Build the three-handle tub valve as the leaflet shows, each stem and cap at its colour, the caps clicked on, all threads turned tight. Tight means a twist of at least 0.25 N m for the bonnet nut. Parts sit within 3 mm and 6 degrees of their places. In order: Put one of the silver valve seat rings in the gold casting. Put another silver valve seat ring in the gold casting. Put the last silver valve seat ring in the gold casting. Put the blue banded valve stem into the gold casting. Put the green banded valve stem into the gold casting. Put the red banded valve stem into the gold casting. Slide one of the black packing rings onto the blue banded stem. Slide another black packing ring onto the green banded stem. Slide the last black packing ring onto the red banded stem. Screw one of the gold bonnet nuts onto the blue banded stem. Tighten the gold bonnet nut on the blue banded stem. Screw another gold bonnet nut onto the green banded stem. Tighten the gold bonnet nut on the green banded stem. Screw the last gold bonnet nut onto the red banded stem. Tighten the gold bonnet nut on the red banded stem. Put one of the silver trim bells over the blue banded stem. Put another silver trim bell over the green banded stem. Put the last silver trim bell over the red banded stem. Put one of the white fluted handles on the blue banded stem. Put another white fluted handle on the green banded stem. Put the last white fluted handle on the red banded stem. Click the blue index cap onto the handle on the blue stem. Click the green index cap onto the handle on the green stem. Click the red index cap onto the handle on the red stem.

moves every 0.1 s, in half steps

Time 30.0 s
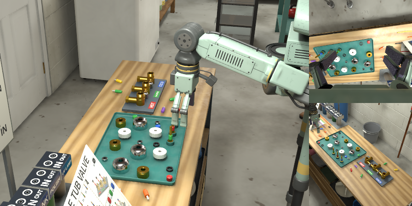C528 R525662534500600500468500405120e607625504

hold
R496496511500498500500
R487488527500496500500
R476476552500494500500
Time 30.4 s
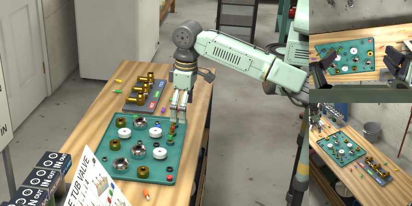C528 R523660538500600500470500405120e605624504

R466466572500492500500e440472518
R462462583500490500500e424482519
R459460590500488500500e411492522
R459462588500488500500e409496527
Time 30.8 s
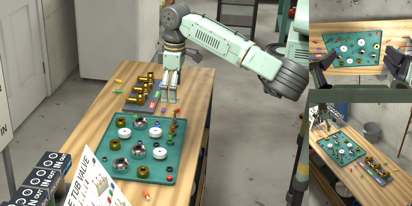C528 R515652555500600500477500403120e590620509

R461464581500490500500e414498530
R469470568502492502500e428502527
R479480547502494502500e451502520
R487488527500496500500e472500514
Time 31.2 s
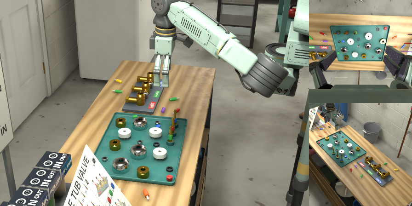C528 R509646568500600500483500401120e575619514

hold
hold
hold
hold
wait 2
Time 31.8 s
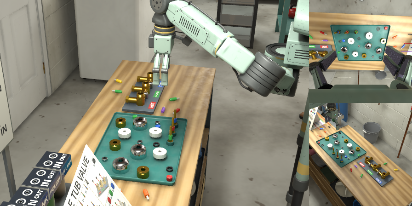C528 R509646568500600500483500401120e573619515

R493516504500500500460
R483536506500500500460
R471560510500500500460
R464576511500500500460e475530499
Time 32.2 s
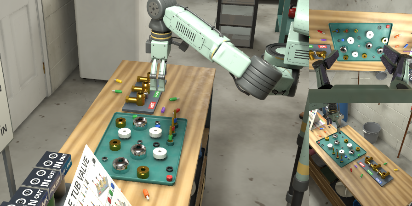C528 R507651569500600500483500401111e571623515

R458586515500500500460e473534499
R456588515500500502460e470538502
R456592515500500502460e468544502
R458590515500500502460e467542507
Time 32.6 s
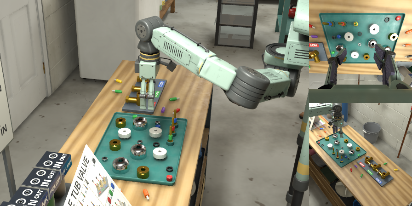C528 R497672572500600500483500401071e564631516

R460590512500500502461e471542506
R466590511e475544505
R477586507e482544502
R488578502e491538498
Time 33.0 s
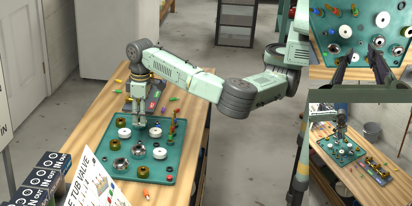C528 R490690575500600500483500401035e558640517

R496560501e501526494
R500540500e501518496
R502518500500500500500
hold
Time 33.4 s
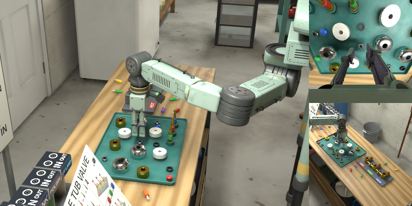C528 R490699575500600500483500401032e558644516

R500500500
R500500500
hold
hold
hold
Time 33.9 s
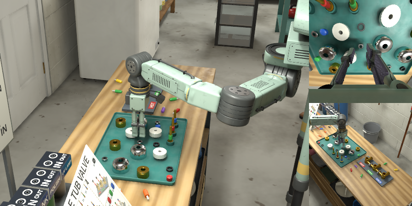C528 R490700575500600500483500401032e558644516

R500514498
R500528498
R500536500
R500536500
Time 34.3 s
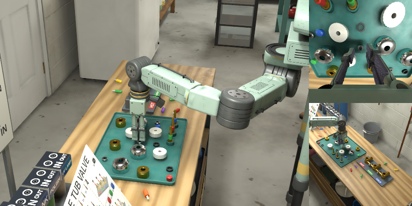C528 R490704575500600500483500401032e558647516

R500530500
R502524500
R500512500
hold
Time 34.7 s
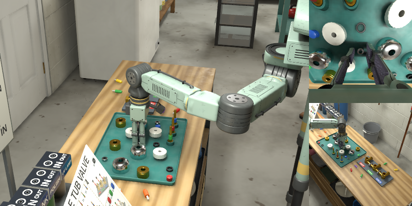C528 R490709575500600500483500401032e558650515

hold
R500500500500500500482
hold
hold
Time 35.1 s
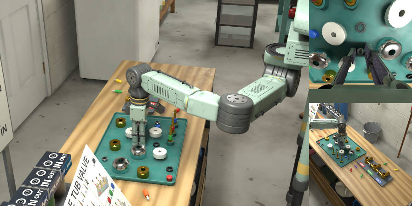C528 R490709575500600500483500401022e558650515

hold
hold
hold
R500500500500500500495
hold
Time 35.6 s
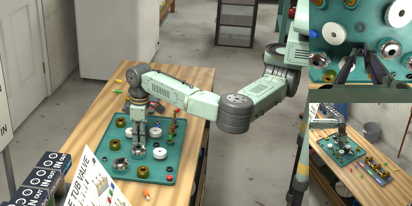C528 R490709575500600500483500401017e558650515

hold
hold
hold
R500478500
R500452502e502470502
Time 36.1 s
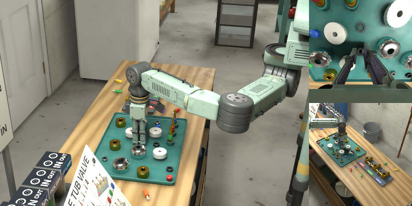C528 R490707575500600500483500401017e558649515

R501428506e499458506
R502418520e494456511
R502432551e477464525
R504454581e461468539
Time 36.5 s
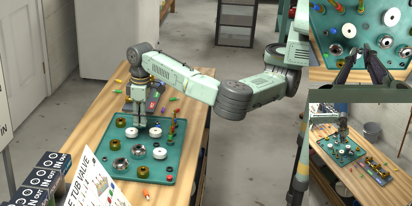C528 R490692582500600500483500401017e556640518

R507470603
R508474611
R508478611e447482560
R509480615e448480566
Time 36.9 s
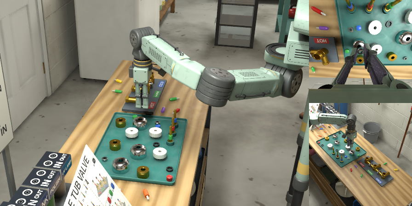C528 R492687602500600500483500401017e545636530

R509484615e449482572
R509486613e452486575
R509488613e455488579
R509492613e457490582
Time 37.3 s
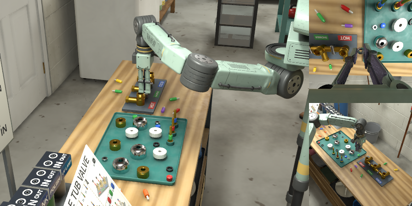C528 R494684629500600500483500401017e534632546

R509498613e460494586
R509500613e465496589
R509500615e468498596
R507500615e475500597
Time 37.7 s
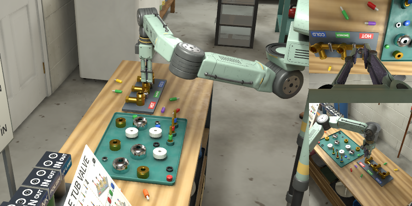C528 R495684652501600499483500401017e527631565

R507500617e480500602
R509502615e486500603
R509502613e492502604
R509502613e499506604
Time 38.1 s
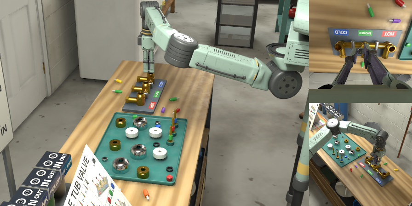C528 R497684676501600499483500401017e523631588

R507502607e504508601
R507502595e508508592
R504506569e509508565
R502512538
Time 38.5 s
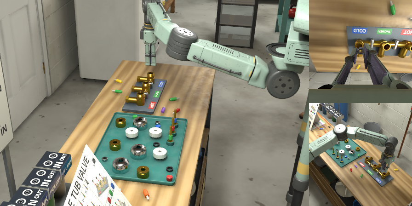C528 R499685693501600499483499401017e525633607

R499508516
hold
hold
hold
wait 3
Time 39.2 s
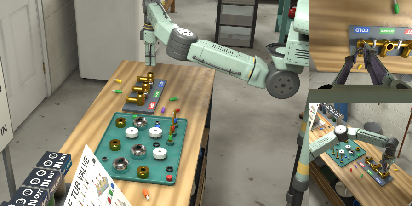C528 R498686695500600500483500401017e525634609

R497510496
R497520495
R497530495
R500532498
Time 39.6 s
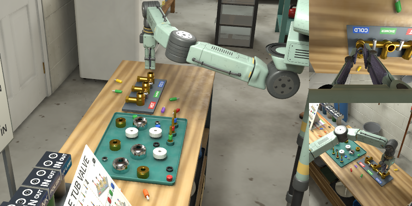C528 R498690694500600500483500401017e524636608

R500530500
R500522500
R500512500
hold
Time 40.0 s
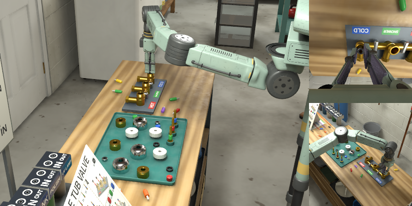C528 R498694694500600500483500401017e524638608

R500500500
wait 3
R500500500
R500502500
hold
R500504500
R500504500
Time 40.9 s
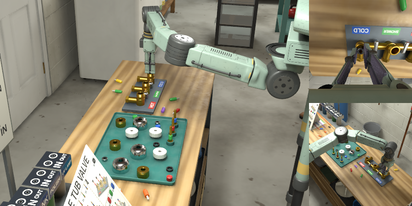C528 R498694694500600500483500401017e524639608

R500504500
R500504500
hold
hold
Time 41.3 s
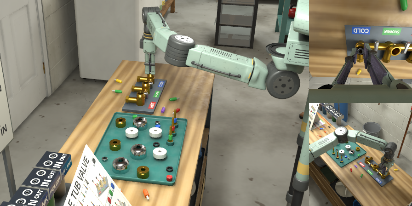C528 R498695694500600500483500401017e524639607

hold
R500500500500500500510
hold
hold
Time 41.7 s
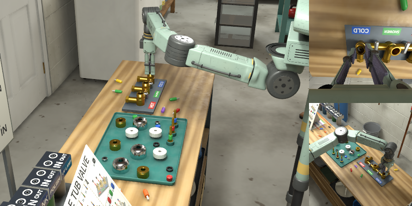C528 R498695694500600500483500401027e524639607

hold
hold
hold
R500480500500500500505e504482501
R500458498500502500500
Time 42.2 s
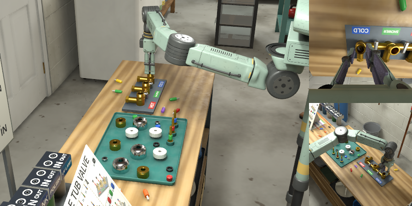C528 R498693694500600500483500401032e524638608

R501444485500514500500
R504448469500526500500
R504468448500532500500
R507486433500536500500e492492432
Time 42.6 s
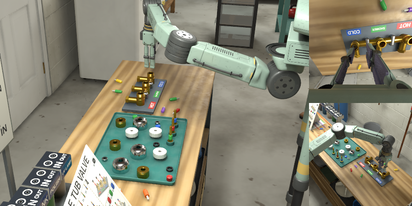C528 R499684686500600500465500406032e524633601

R506500427500536500500e493498426
R507500425500536498500e497498423
R507500425500536498500e499500427
R505502425498536498500e502504430
